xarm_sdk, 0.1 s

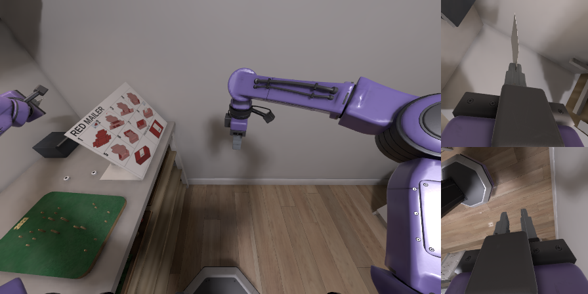R 524 -61 192, 0 0 -100, 99 -16 0, 26. L 660 737 277, 76 58 -28, 8 36 93, 0. Base. Head 0 45. Camera 131 0 564, 71 0 -71, 0 -100 0
right.set_servo_cartesian([523.7, -60.7, 191.7, -179.8, 0.3, 80.6])
right.set_gripper_position(235)
left.set_servo_cartesian([660.0, 736.9, 277.3, 107.0, 13.1, 131.3])
left.set_gripper_position(2)
base.move(0.0, 0.0, 0.0)
head.move(0.0, 45.1)

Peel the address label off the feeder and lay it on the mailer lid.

right.set_servo_cartesian([523.9, -60.7, 191.6, -179.8, 0.3, 80.6])
left.set_servo_cartesian([660.0, 737.5, 278.7, 106.9, 13.1, 130.9])
left.set_gripper_position(0)
